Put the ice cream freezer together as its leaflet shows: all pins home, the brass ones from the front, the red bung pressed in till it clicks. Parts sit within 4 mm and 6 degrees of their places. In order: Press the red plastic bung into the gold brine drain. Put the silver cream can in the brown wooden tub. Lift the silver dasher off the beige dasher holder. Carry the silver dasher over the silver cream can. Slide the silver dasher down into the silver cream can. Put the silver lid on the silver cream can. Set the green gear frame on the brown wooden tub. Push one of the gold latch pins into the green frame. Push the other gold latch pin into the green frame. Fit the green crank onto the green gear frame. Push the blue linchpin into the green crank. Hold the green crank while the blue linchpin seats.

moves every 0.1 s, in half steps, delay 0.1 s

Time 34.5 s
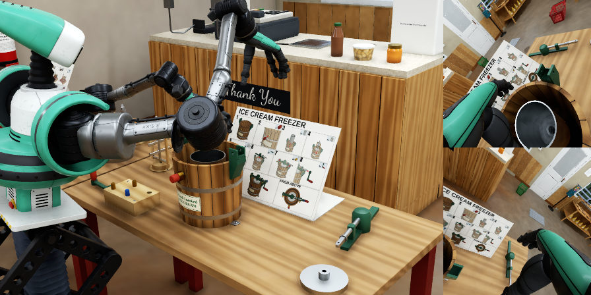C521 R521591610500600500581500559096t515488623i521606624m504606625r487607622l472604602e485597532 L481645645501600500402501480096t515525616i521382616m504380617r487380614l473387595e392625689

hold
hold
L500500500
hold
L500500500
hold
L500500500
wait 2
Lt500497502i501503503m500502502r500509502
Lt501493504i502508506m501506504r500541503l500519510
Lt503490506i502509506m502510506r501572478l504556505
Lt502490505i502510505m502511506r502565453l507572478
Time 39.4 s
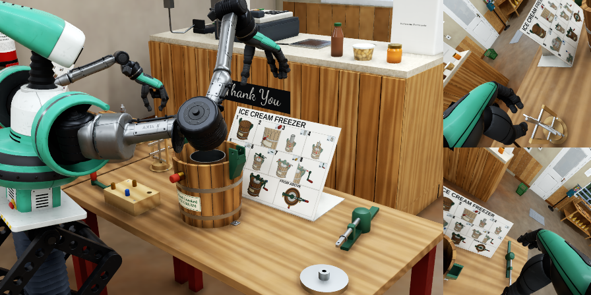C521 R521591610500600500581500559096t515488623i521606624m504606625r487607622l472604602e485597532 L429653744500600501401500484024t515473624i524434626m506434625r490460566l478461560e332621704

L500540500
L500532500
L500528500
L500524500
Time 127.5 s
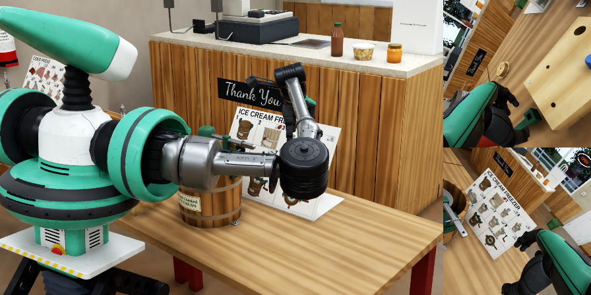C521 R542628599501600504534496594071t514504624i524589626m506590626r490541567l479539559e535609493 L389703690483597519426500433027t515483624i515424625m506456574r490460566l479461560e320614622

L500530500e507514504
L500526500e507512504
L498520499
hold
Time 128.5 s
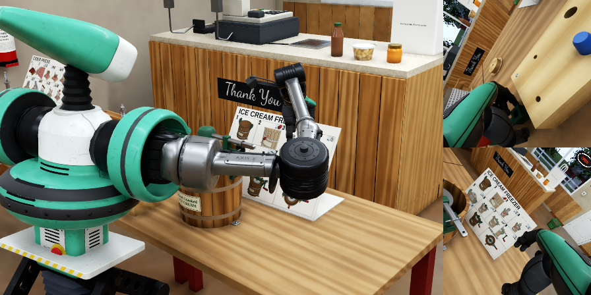C521 R542628599501600504534495594071t514504624i524589626m506590626r490541567l479539559e534608493 L389709690483597520426500433026t515481624i515425625m506456574r490460566l479461560e322617623

Lt500496500i500504500
Lt500496500i499504500
Lt500496500
Lt500496500i500504500
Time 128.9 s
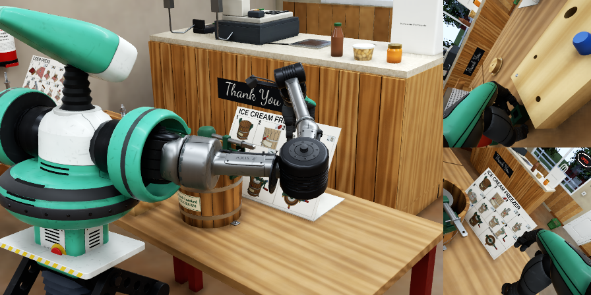C521 R542628599501600504534495594071t514504624i524589626m506590626r490541567l479539559e534608493 L389709690483597520426500433018t515476624i515430625m506456574r490460566l479461560e322617623

Lt500496500i500504500
Lt500496500i500504500
Lt500496500i500504500
Lt500499500i500499500
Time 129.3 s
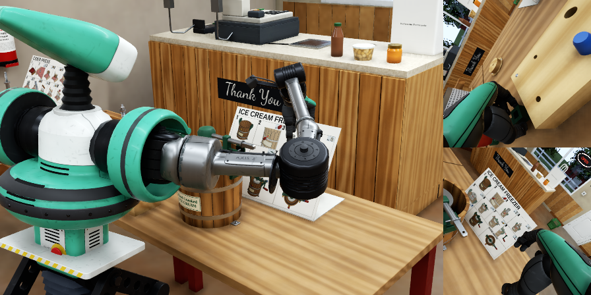C521 R542628599501600505534495594071t514504624i524589626m506590626r490541567l479539559e534608493 L389709690483597520426500433012t515472625i515432625m506456574r490460566l479461560e322617623

Lt500493498i501507498m500500499r500500499l500500499
Lt501485495i502515495m500500497r500500497l500500497
Lt502480493i503521493
Lm500500497r500500497l501500497
Lm500500497r500500497l501499497
Lm500500497
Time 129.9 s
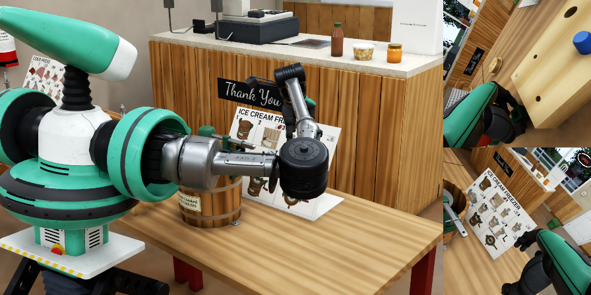C521 R542628599501600504534495594071t514504624i524589626m506590626r490541567l479539559e534608493 L389709691483597520426500433009t515470624i515434625m506456571r491460563l479461556e322617623

Lm500500497r500500497l500500498
Lm500500497r499500497l500500498
hold
Lm500500497r500499498l500499498
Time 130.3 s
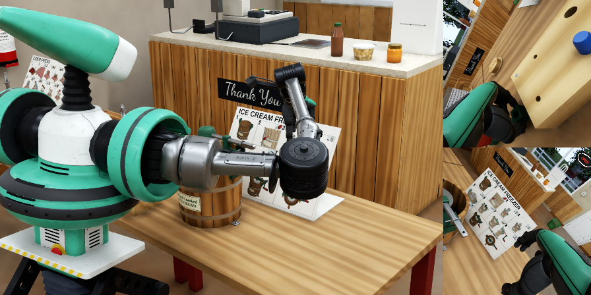C521 R542628599501600504534495594071t514504624i524589626m506590626r490541567l479539559e534608493 L389709691483597520426500433009t515470624i515434625m506456567r490460559l479460553e322617623

L501498498
Lm500500497r500499498
hold
L500498500m500499498r499499499l500499499
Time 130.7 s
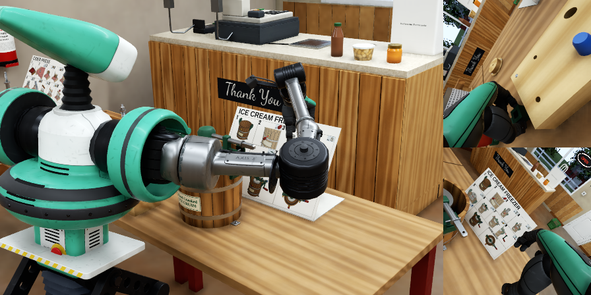C521 R542628599501600504534495594071t514504624i524589626m506590626r490541567l479539559e534608493 L389709690483597519426500433009t515470624i515434625m506456563r490459557l478459551e322617623

hold
hold
L500478500r500498499
L500456500
L498444499
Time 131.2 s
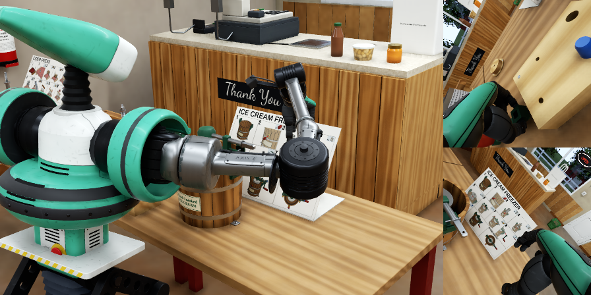C521 R542628599501600504534495594071t514504624i524589626m506590626r490541567l479539559e534608493 L389705691483596520426500433010t516470624i515434625m506455562r490457556l478458551e320615622

L500442497
L500440500
L500440500
L500440500
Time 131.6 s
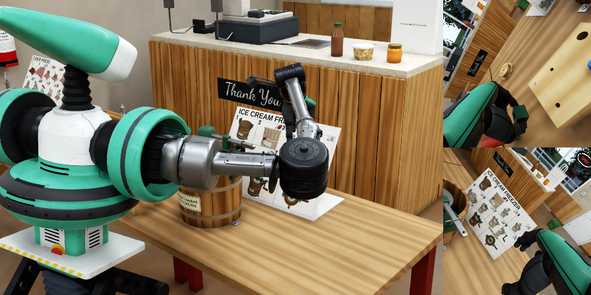C521 R542628599501600504534495594071t514504624i524589626m506590626r490541567l479539559e534608493 L389690690483597520426500433010t516470624i515434625m506455562r490457556l478458551e317612619

L501440498
L500440497
L500440500
L503440503
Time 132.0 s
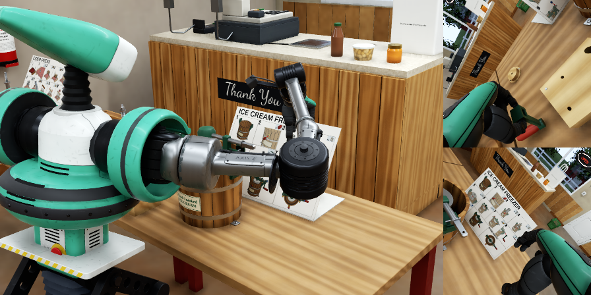C521 R542628599501600504534495594071t514504624i524589626m506590626r490541567l479539559e534608493 L389679690483597520426500433009t516469624i515435625m506455562r490457556l478458551e314609616

L508436506
L520422517
L529406524
L534400528
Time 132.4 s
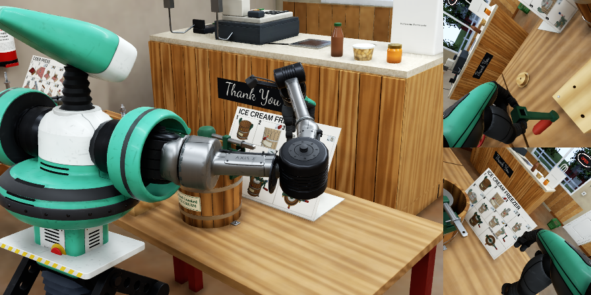C521 R542628599501600504534495594071t514504624i524589626m506590626r490541567l479539559e534608493 L394660695483597519426500433010t516470624i515435625m506455562r490457556l478458551e316608618

L534402525
L526420522e527482527
L518442515e522482521
L509468508e512494510
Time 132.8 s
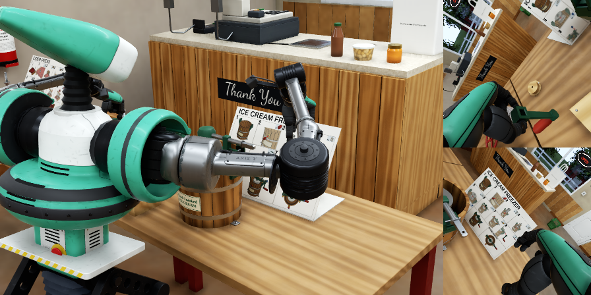C521 R542629599501600504534496594071t514504624i524589626m506590626r490541567l479539559e535609493 L399646699483597519426500433010t516470624i515435625m506455562r490457556l478458551e321605623

hold
L500498500
hold
hold
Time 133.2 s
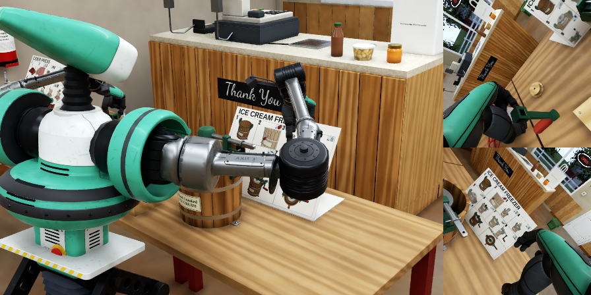C521 R542628599501600504534495594071t514504624i524589626m506590626r490541567l479539559e535609493 L399645699483597519426500433010t516470624i515435625m506455562r490457556l478458551e322605624

B501503493
B502507480
B504512467
B506517455
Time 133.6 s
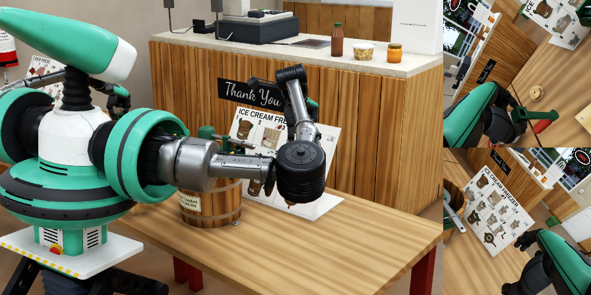C521 R544628592501600505540495591071t514504624i524589626m506590626r490541567l479539559e530609488 L410644702484597521421500439010t516470624i515435625m506455562r490457556l478458551e325605631

B508521444
B509524435
B509526430
B510527427
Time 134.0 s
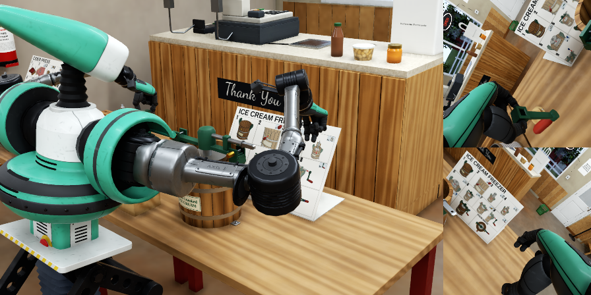C521 R548628576502600504555495583071t514504624i524589626m506590626r490541567l479539559e514609475 L434645708488597523412500453010t516470624i515435625m506455562r490457556l478458551e340605654

B510526427
B510525430
B509524436
B507521444
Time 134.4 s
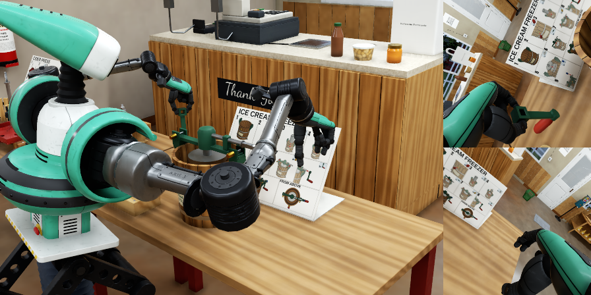C521 R548628554503600504573495568071t514504624i524589626m506590626r490541567l479539559e494609464 L467645708493597525403500475010t516470624i515435625m506455562r490457556l478458551e361605675

B505516455
Lt500481494 B504512468
B502507482
hold
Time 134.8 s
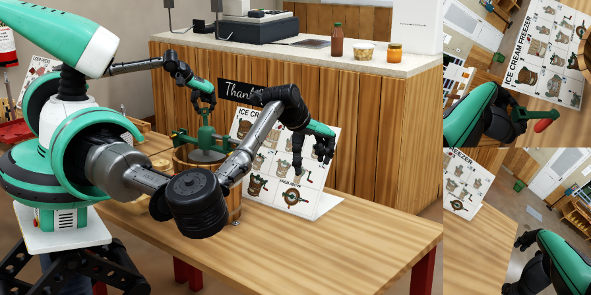C521 R546628546503600503578495562071t514504624i524589626m506590626r490541567l479539559e483609460 L479645706496597526401500483010t515470624i515435625m506455562r490457556l478458551e373605684

hold
hold
hold
hold
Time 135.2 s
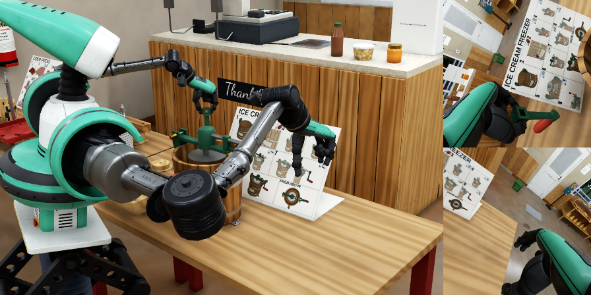C521 R546628545503600503578495562071t514504624i524589626m506590626r490541567l479539559e483609460 L479645706496597526401500483010t515470624i515435625m506455562r490457556l478458551e373605684

E501501
E517509
E544525
E573542
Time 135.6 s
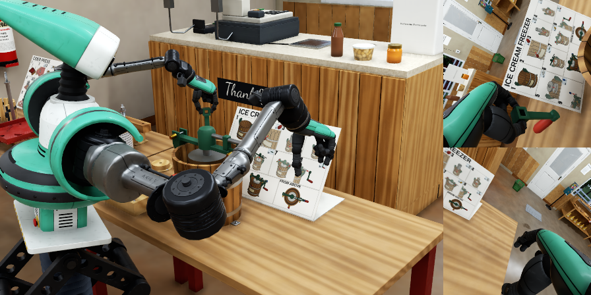C521 R546628546503600503578495562071t514504624i524589626m506590626r490541567l479539559e483609460 L479645706496597526401500483010t515470624i515435625m506455562r490457556l478458551e373605684

E589551
E583547
E557532
hold
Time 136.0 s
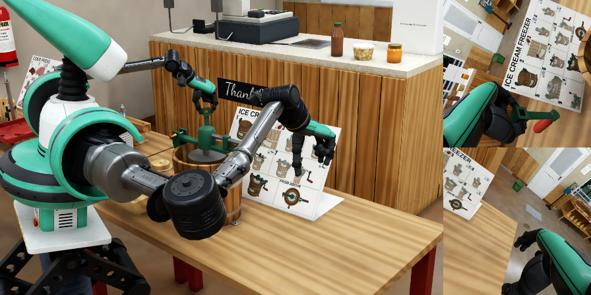C521 R546628546503600503578495562071t514504624i524589626m506590626r490541567l479539559e483609460 L479645706496597526401500483010t515470624i515435625m506455562r490457556l478458551e373605684

hold
hold
hold
hold
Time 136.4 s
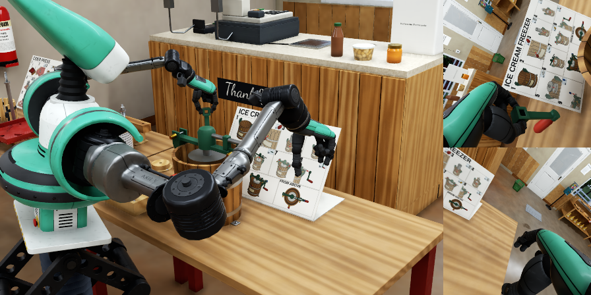C521 R546628546503600503578495562071t514504624i524589626m506590626r490541567l479539559e483609460 L479645706496597526401500483010t515470624i515435625m506455562r490457556l478458551e373605684

hold
L501472496500502500500
L504446491500506500500
L513426480502514501500
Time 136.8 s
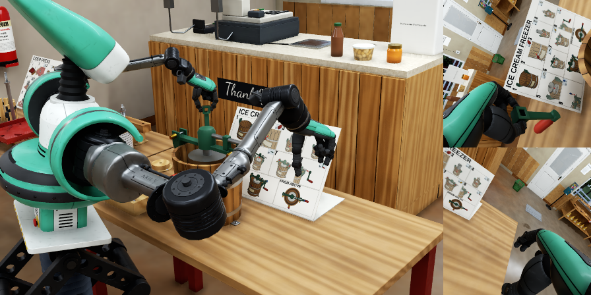C521 R546628546503600503578495562071t514504624i524589626m506590626r490541567l479539559e483609460 L480637705496597526401500486010t515470624i515435625m506455562r490457556l478458551e374604684

L521418468504522501500
L530420450504534501500
L538432434504544501500t502480494
L543450428504550501500
